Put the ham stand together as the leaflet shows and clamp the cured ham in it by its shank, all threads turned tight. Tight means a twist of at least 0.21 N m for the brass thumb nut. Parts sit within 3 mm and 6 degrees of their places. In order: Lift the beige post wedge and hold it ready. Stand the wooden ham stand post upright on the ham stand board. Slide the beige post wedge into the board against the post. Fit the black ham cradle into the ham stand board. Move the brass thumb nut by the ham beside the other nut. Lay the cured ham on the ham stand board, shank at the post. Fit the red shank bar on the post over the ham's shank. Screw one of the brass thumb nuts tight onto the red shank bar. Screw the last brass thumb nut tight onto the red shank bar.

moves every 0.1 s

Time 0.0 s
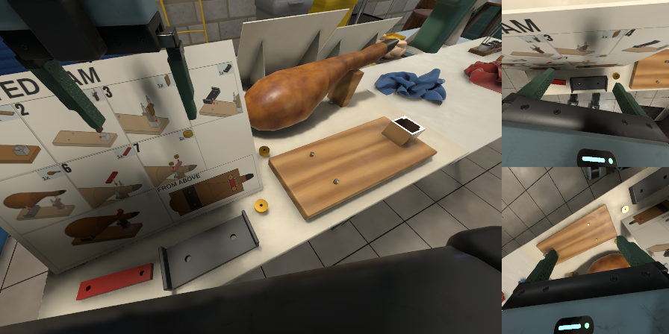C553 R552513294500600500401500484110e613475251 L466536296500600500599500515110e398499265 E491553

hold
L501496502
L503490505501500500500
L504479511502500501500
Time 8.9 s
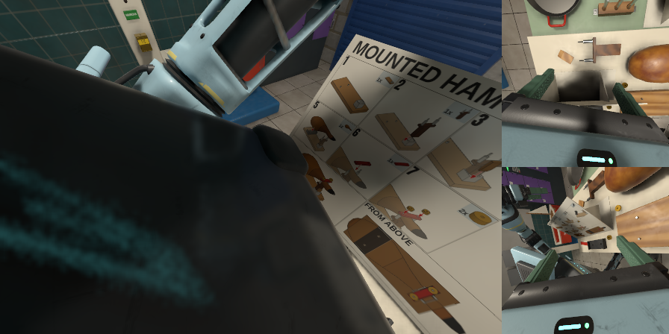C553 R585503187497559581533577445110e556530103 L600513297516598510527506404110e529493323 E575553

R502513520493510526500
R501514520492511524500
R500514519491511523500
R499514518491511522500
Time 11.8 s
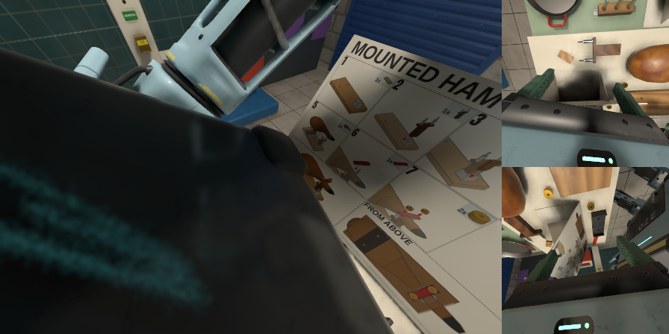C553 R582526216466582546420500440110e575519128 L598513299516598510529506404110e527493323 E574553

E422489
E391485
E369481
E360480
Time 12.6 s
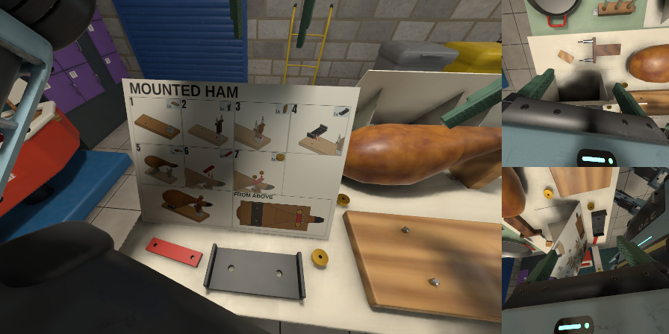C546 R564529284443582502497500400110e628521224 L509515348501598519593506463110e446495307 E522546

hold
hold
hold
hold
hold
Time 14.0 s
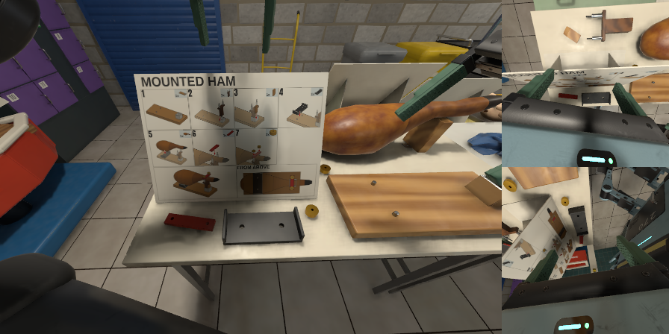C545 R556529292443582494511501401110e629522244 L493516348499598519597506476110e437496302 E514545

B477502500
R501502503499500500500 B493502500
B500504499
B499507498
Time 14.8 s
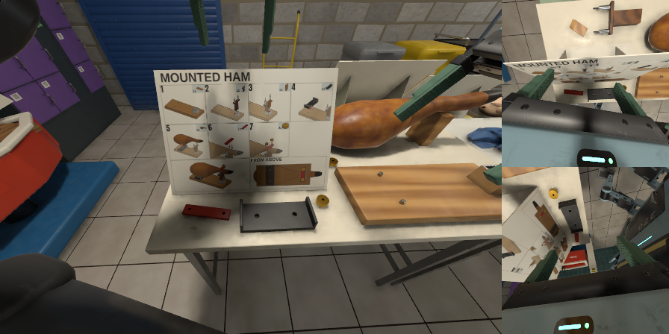C545 R556529292443582494511500401110e629522242 L493516348499598519597506476110e437496299 E514545

R500500501 B486528494
B485531494
B484533494
B483535493
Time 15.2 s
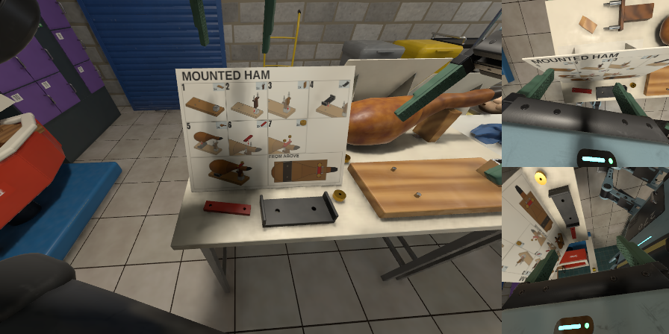C545 R556529292443582494511500401110e630522242 L493516348499598519597506476110e438496299 E514545

B482536493
B482537493
B482538492
B482538492
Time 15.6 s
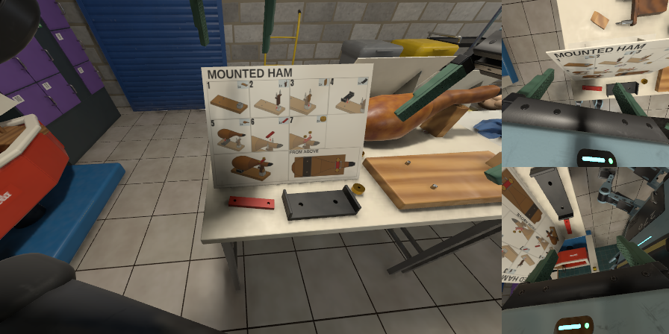C545 R556529292443582494511500401110e630522242 L493516348499598519597506476110e438496299 E514545

B482537493
B483535493
B484533493
B485530494
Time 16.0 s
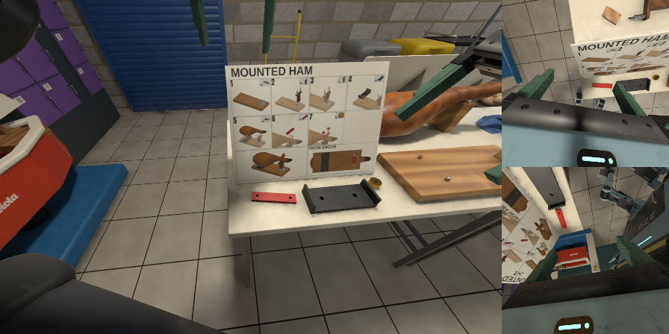C545 R556529292443582494511500401110e628522241 L493516348499598519597506476110e436496299 E514545

B486527495
B488524495
B490521496
B492517497
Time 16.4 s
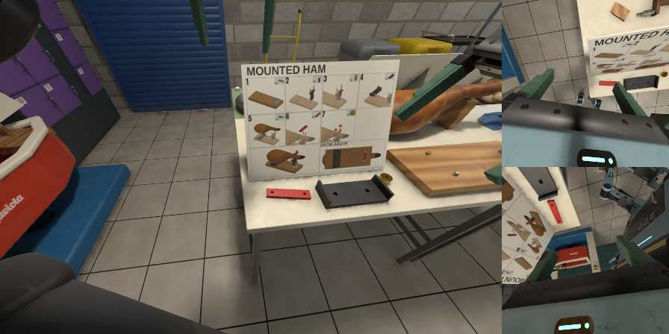C545 R556529292443582494511500401110e628522241 L493516348499598519597506476110e436496299 E514545

B494513497
B496508498
B498504499
B500502499
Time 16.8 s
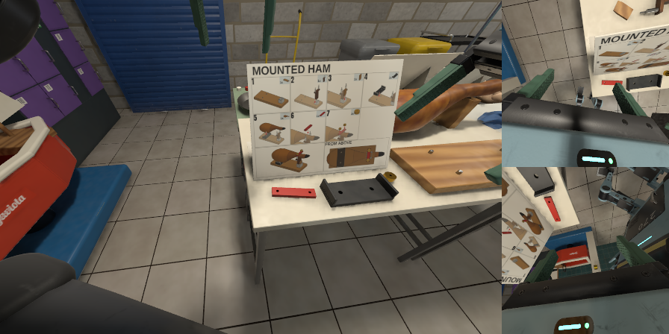C545 R556529292443582494511500401110e628522241 L493516348499598519597506476110e436496299 E514545

B501503496
B501505493
B500508490
B500511486
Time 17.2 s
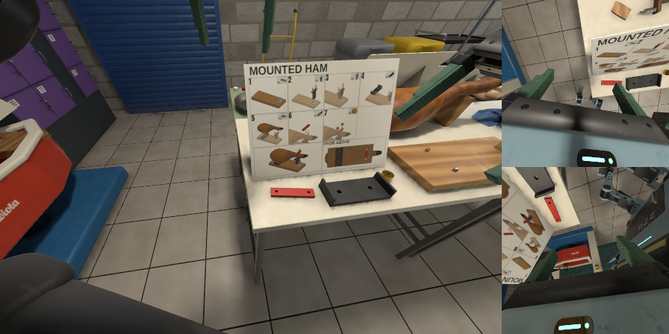C545 R556529292443582494511500401110e628522242 L493516348499598519597506476110e436496299 E514545

B501514483
B502516480
B502518477
B502520474
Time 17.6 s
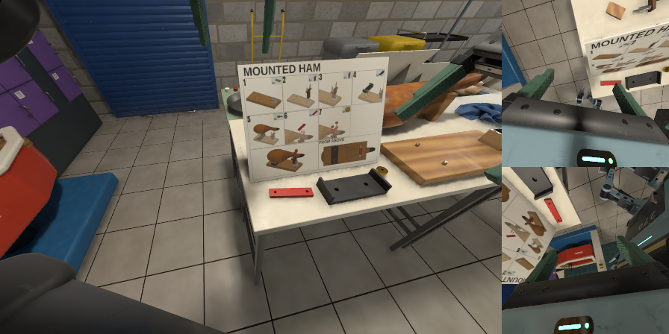C545 R556529292443582494511500401110e628521242 L493516348499598519597506476110e436496298 E514545

B502523472
B502525469
B503527466
B503528464
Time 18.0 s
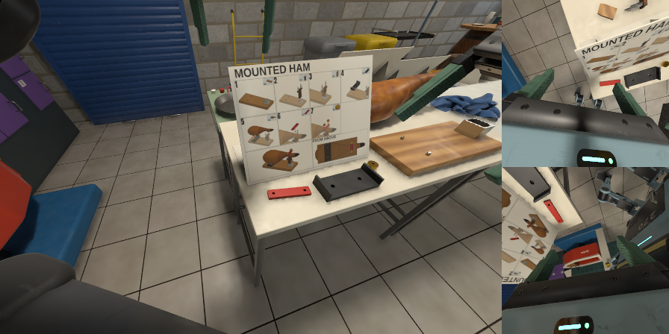C545 R556529292443582494511500401110e628522243 L493516348499598519597506476110e436496298 E514545

B503530462
B504532460
B504533458
B504534456
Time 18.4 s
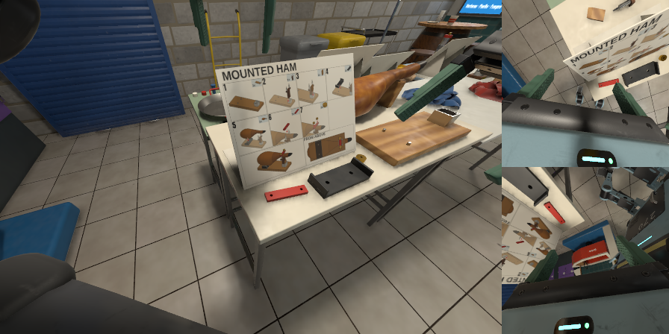C545 R556529292443582494511500401110e628522241 L493516348499598519597506476110e436496299 E514545

B504536455
B505537453
B505538452
B505538451
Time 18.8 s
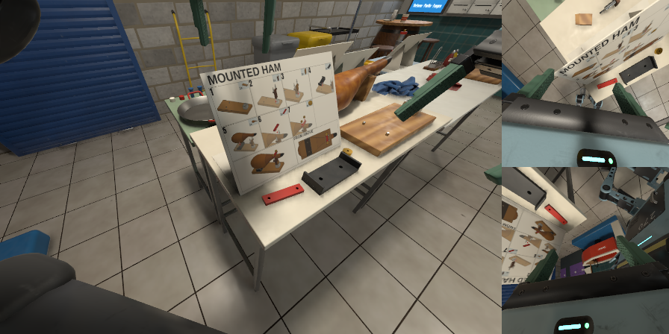C545 R556529292443582494511500401110e629522243 L493516348499598519597506476110e436496297 E514545

B504539451
B504539450
B505539450
B505540450
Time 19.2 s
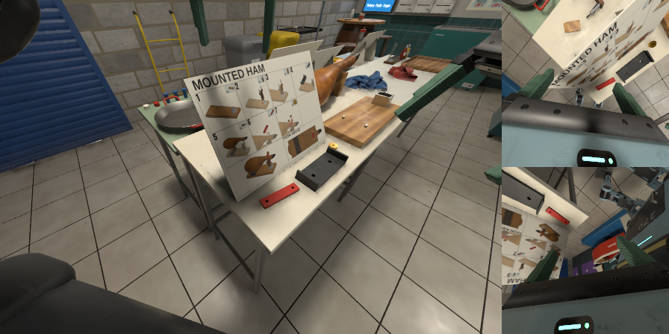C545 R556529292443582494511500401110e628522242 L493516348499598519597506476110e436496299 E514545

B505540450
B505539449
B505539450
B505539451
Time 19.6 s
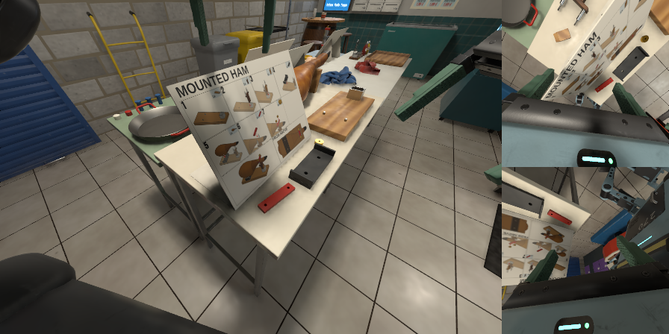C545 R556529292443582494511500401110e628522241 L493516348499598519597506476110e436496299 E514545

B504537453
B504536454
B504535455
B504535456
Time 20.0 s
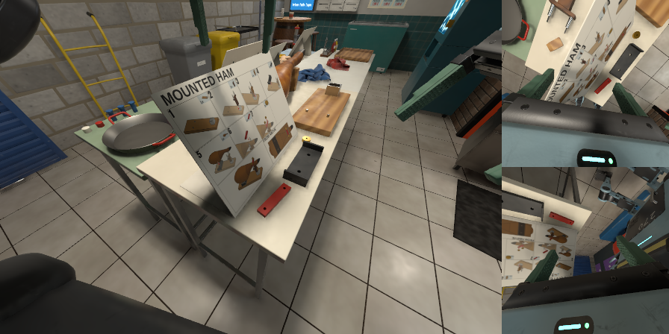C545 R556529292443582494511500401110e628522241 L493516348499598519597506476110e436496299 E514545

B504533458
B504532460
B503530462
B503528464
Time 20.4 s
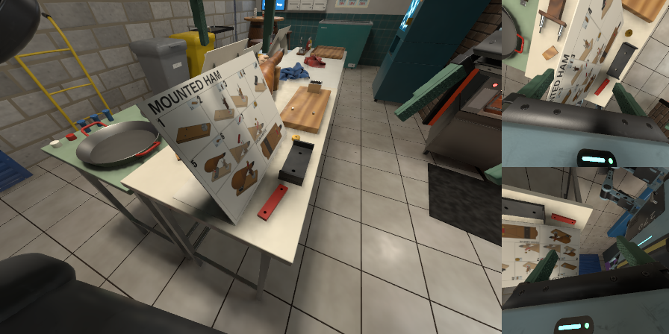C545 R556529292443582494511500401110e628522241 L493516348499598519597506476110e436496299 E514545

B503526467
B503524469
B502522472
B502520475
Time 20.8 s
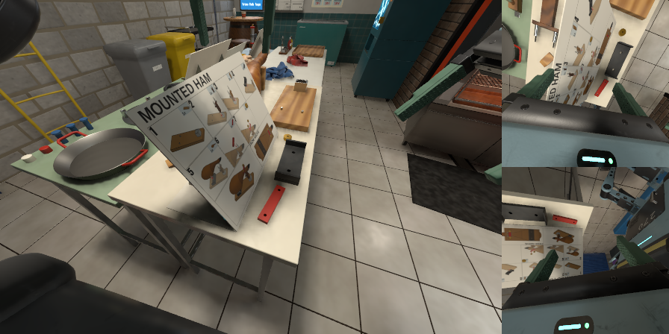C545 R556529292443582494511500401110e628522242 L493516348499598519597506476110e436496298 E514545

B502518478
B501516480
B501513483
B501510487
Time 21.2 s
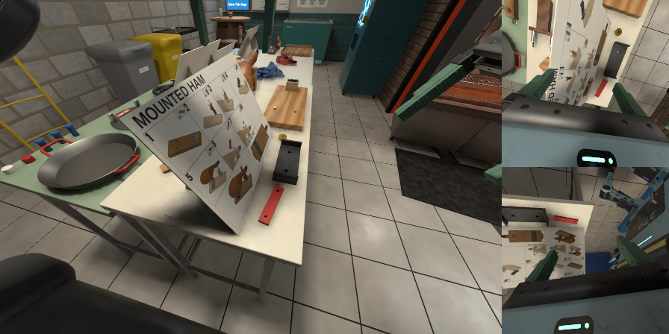C545 R556529292443582494511500401110e628522242 L493516348499598519597506476110e436496299 E514545

B501508490
B500506493
hold
hold
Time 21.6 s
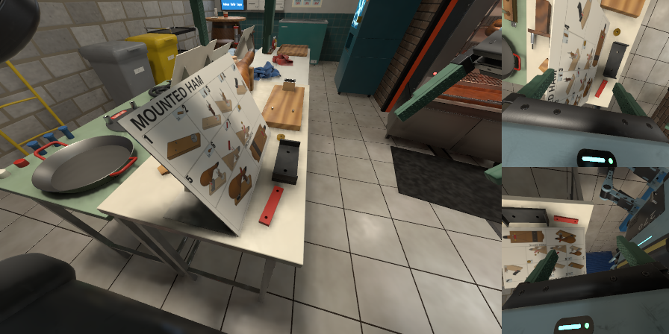C545 R556529292443582494511500401110e628522241 L493516348499598519597506476110e436496299 E514545

hold
hold
hold
hold
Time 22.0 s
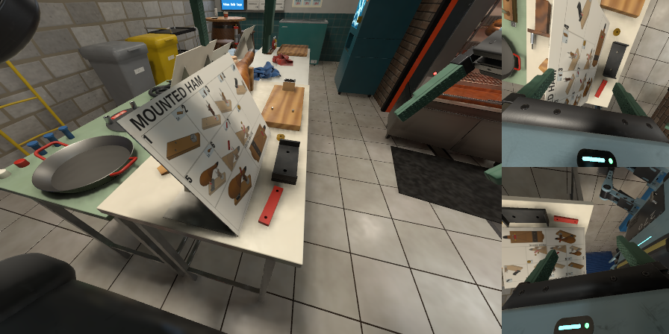C545 R556529292443582494511500401110e628522241 L493516348499598519597506476110e436496299 E514545

hold
hold
L494501503500502499460
L485502506500505499460
L469503510501509498462
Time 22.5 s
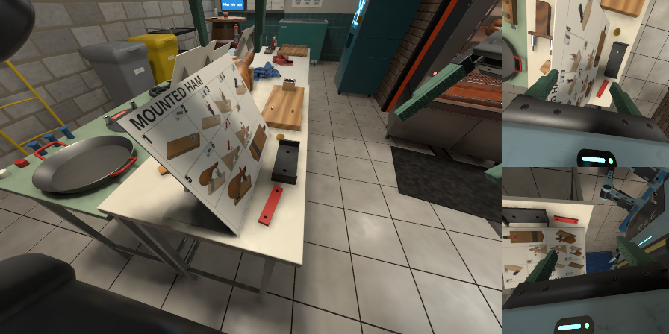C545 R556529292443582494511500401110e627522241 L490516349500598519596505473090e433497300 E514545

L456504512502513497500
L446505510502514496500e447512497
L442506505502514496500e444514493
L443513500502514497500e443520490
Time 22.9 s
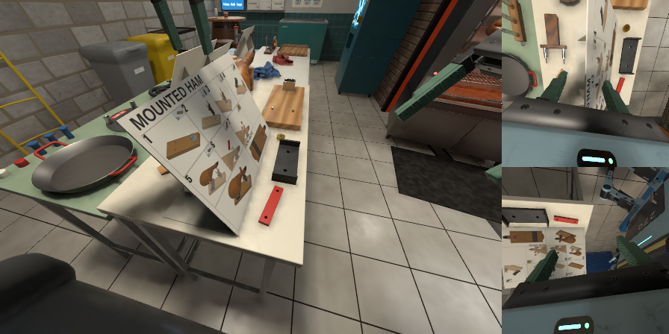C545 R556529292443582494511500401110e628521241 L468518353510597521589501454066e411502298 E514545

L446522496502513497500e444524487
L452533492502512497500
L458541490502511498500
L467548489502510498500
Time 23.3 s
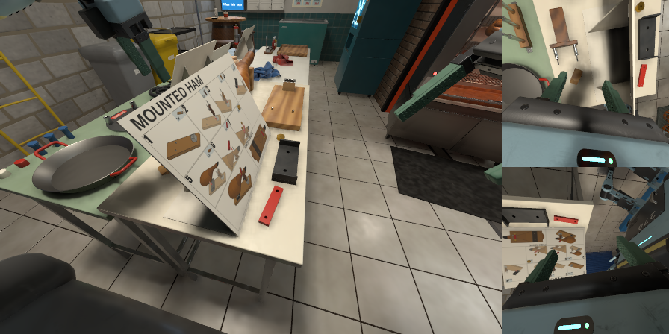C545 R556529292443582494511500401110e628522241 L447532350518596522578500438066e387515291 E514545

L474553488502509498500
L481557487502507499500
L486558488502506499500e473525477
L490558488501506499500
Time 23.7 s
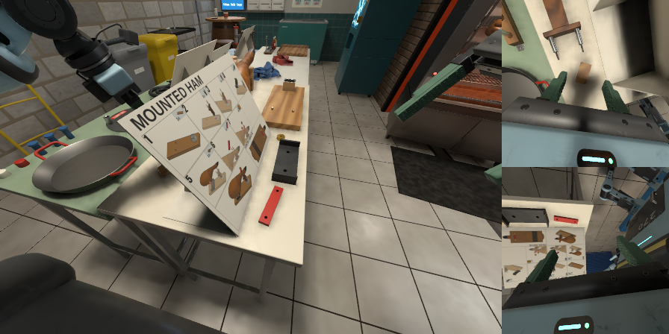C545 R556529292443582494511500401110e628522241 L438556344523595523571500429066e372529282 E514545

L492554489501505499500
L495544492501504499500
L498531494501503499500
L499515497
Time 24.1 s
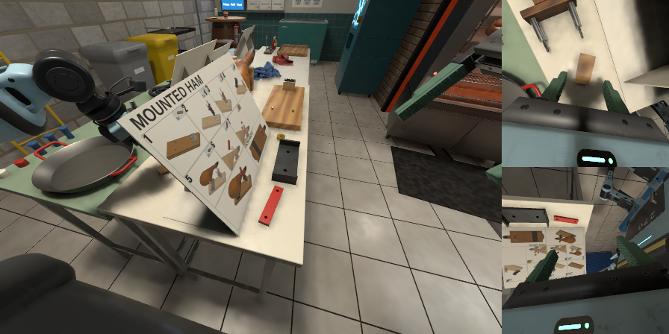C545 R556529292443582494511500401110e628521241 L436574341525594523566500425066e366536275 E514545

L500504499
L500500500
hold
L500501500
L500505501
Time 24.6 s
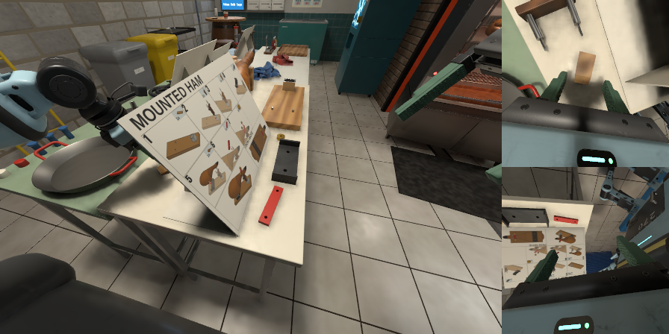C545 R556529292443582494511500401110e628521241 L436577340526594523566500425066e366537275 E514545

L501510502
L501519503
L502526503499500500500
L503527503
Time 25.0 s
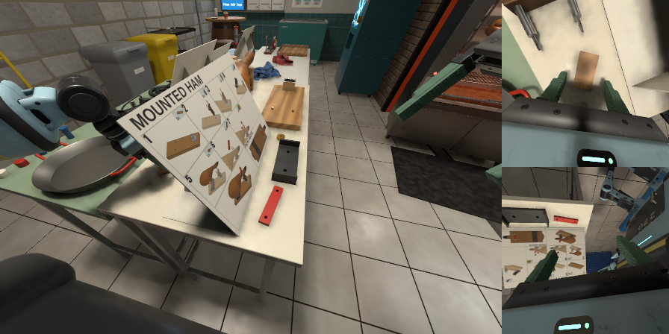C545 R556529292443582494511500401110e628521241 L436584341526594522566500425066e366538276 E514545

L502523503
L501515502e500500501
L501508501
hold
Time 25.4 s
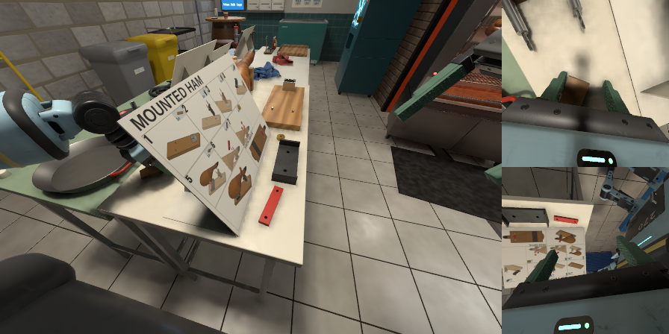C545 R556529292443582494511500401110e628521241 L437592342526594522566499425066e367539277 E514545

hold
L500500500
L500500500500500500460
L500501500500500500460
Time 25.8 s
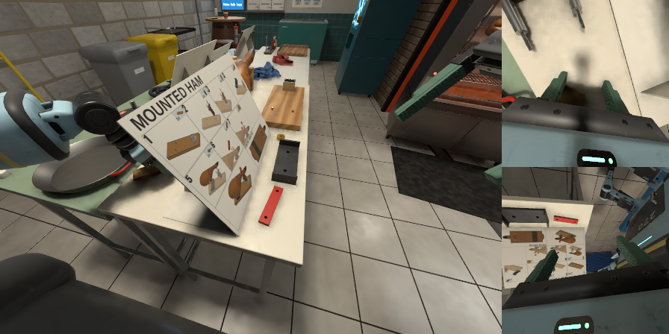C545 R556529292443582494511500401110e628522241 L437592342526594522566499425058e367539277 E514545

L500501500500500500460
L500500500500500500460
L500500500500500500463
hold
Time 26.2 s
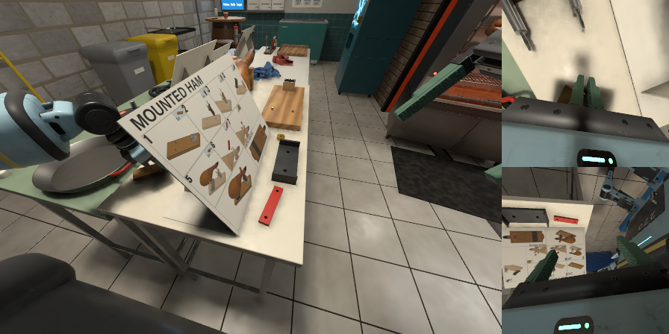C545 R556529292443582494511500401110e628522241 L437592342526594522566499425001e367540277 E514545

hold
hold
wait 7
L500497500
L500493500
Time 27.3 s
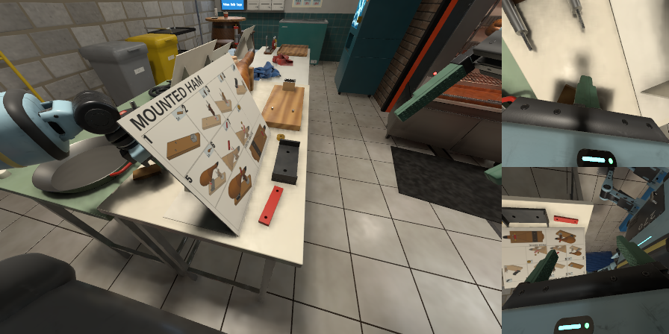C545 R556529292443582494511500401110e628522241 L437592342526594522566499425000e367539277 E514545

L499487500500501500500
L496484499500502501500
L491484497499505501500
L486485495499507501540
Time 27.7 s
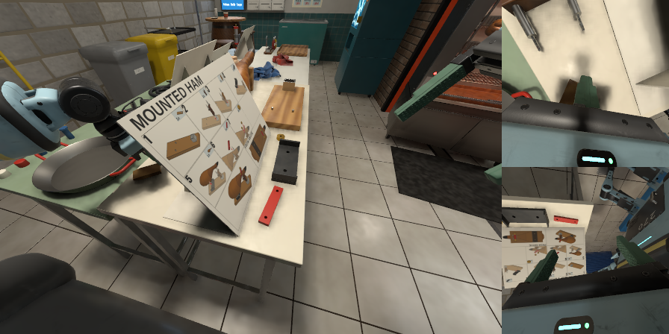C545 R556529292443582494511500401110e627522241 L435586342526594520563500422000e366538276 E514545

L482488494499507502540
L480493493498508503540
L479497493498508503540
L480501493499508502534
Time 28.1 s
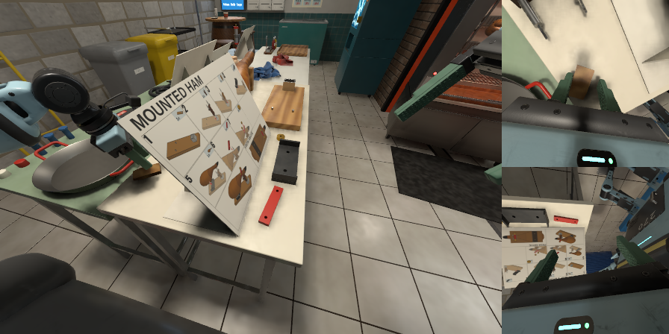C545 R556529292443582494511500401110e628522241 L426582338525596515552500414053e364538271 E514545

L482505493499507502500
L485508495499506502500
L491512497499505502500
L496516499
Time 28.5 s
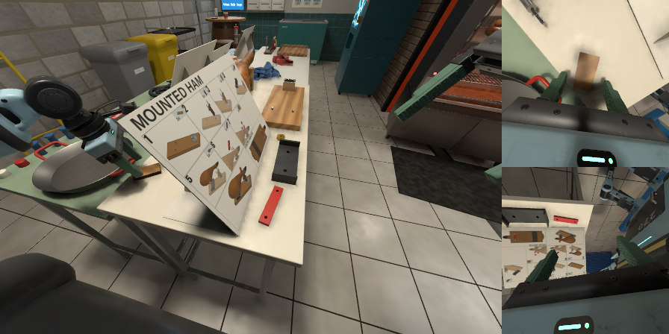C545 R556529292443582494511500401110e628522241 L421585336524596512545500411066e362540268 E514545

L499517500
L501515500500500500500
L501510501
L501506501
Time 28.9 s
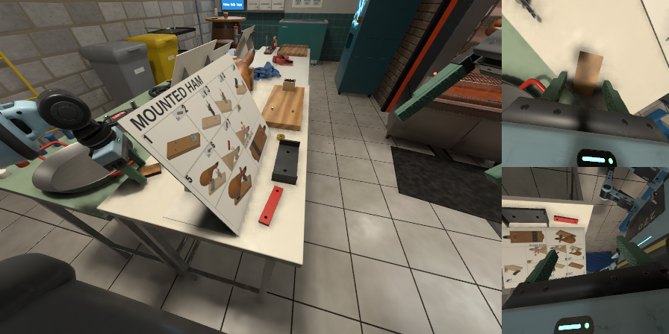C545 R556529292443582494511500401110e628522241 L421592337523596512544500410066e362541268 E514545

hold
hold
L500500500500500500460
L500500500500500500460
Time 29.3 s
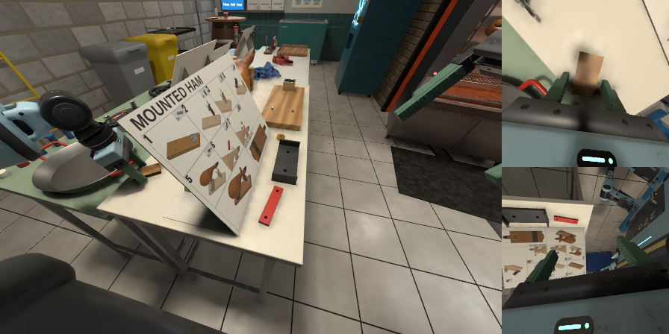C545 R556529292443582494511500401110e628522241 L421592337523596512544500410059e362541268 E514545

L500500500500500500460
L500500500500500500460
L500500500500500500490
L500500500500500500490
L500500500500500500490
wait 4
R499500501500500500460 L500496500
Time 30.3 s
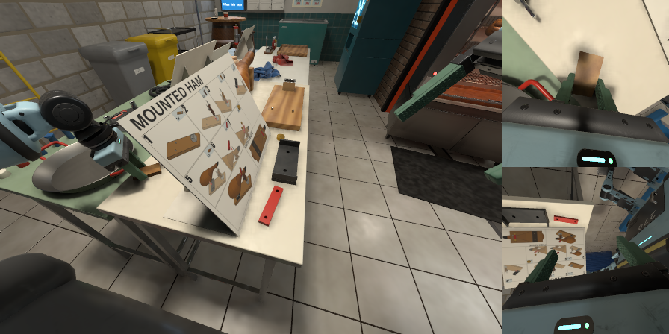C545 R556529292443582494511500401110e628522241 L421592337523597512544500410038e362541268 E514545

R497500503500500500460 L500491500
R494500506500500500463 L502479500
R491499508 L503468501499501500500
R489499509e495498506 L506458502e505488509
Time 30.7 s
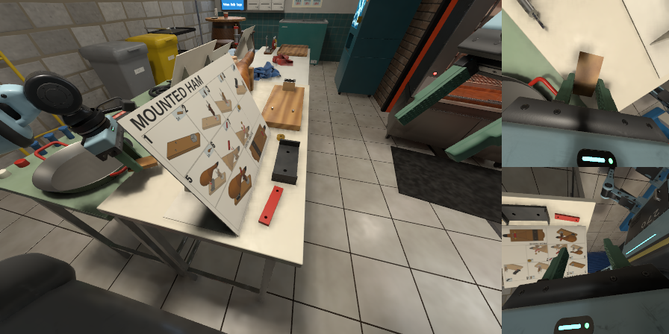C545 R553529294443582494511500401066e626521244 L422581337524597511543500410038e362539269 E514545

R488499510e492496510 L509452502500502500500e508485511
R488499510 L511448501500502500500
R488499510 L512448501500503500500
R489500511 L513449500500503500500
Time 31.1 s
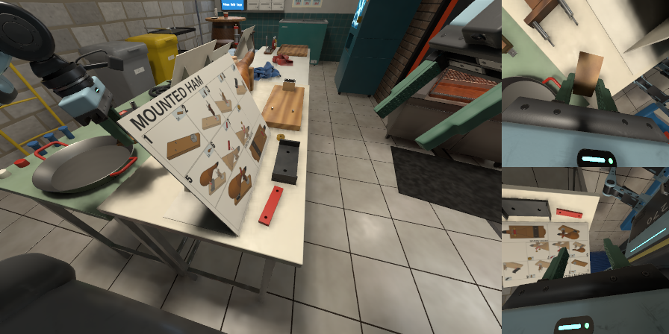C545 R548528299443582493511500401066e622519249 L426559337524597511540500408038e366533275 E514545

R489500511 L515449498500503500500
R488499510500501500500 L518450496500503500500e517476516
R488499510 L521451494500503500500
R489499510 L524453492500503500500
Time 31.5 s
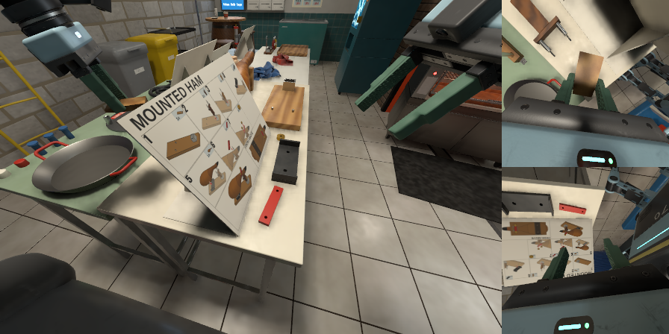C545 R543528303443582494510499401066e618518253 L433540336524597510537500407038e373524281 E514545

R488499510 L528457490500504500500
R488499510 L532462487500505500500
R488499510 L536466485500505500500e523476511
R489499511 L541474482500505500500e524477510
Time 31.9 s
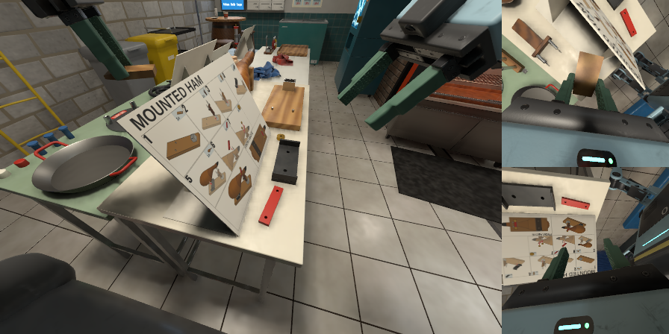C545 R537527308443582494510499401066e613517257 L449521329524597508529500404038e383514287 E514545

R489499511 L545483480500505500500e525481511
R488499510 L548493480500505499500e524486511
R488499510501501500500 L549500482500505499500e524489511
R488499510 L549508483500505500500e525492512
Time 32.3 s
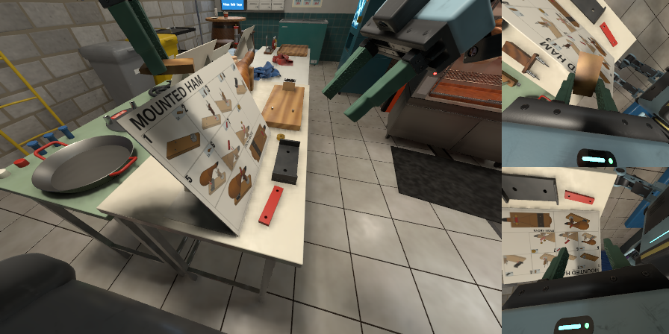C545 R532527312443582494510500400066e608516261 L470519321525597506522501402038e394507292 E514545

R488499510 L549513484500505500500e526495513
R489500510 L548518487500505499500e527497513
R491500509 L548521490500505499500e528499513
R493499506 L547524493500504499500e530502514
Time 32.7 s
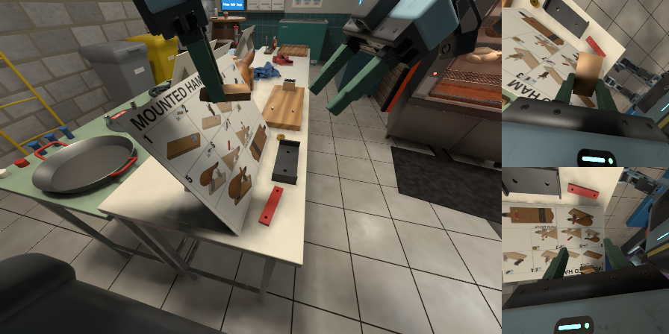C545 R528527316443582494510500400066e603515265 L491527316525597504515500401038e406505298 E514545

R496499504 L546525496500504499500e531503513
R498500502 L543525498500504499500
L538523500500503499500
L527517501500502500500
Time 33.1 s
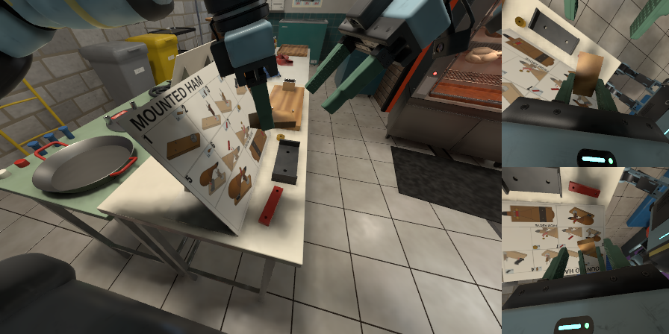C545 R527527317443582495509500400066e601515265 L508538315526597502510500400038e420507304 E514545

L516510501
L507504501
L502502500
hold
hold
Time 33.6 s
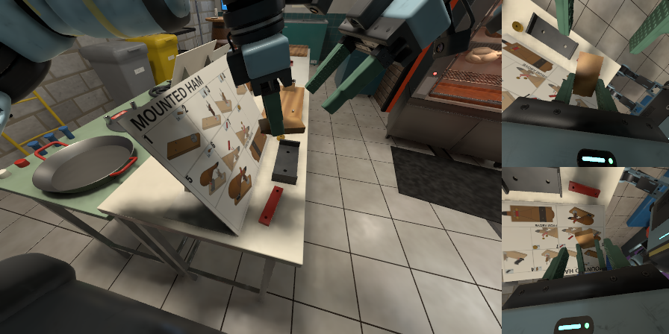C545 R527527317443582495509500400066e602515265 L511539315526597503510500400038e424508305 E514545

R498503500
R495507500
R491512500500499500500
R488517500
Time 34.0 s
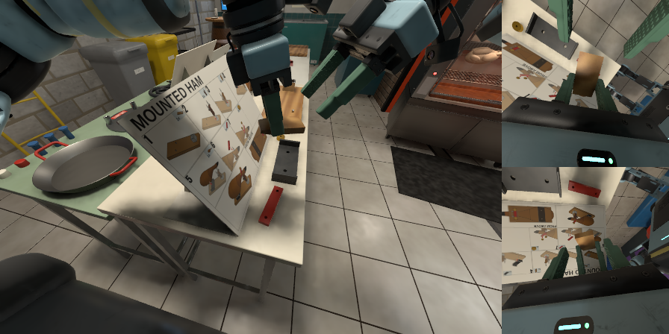C545 R525530317443582494510500400066e601516266 L511539315526597503510500400038e424508305 E514545

R487518499
R489517499
R492512499
R495507500
